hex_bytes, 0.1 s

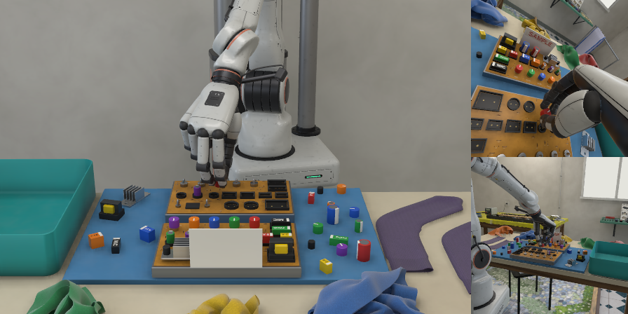R -39 588 1367, -1 100 0, -40 -1 -92, 9, tips 21 52 176, 34 82 178, 9 83 178, -14 61 80, -31 59 72. Base. Camera 684, 0 37 93, 100 1 0

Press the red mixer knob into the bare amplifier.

8337918068107F570EFFF800800800800800800800800800800800800800800800800800800
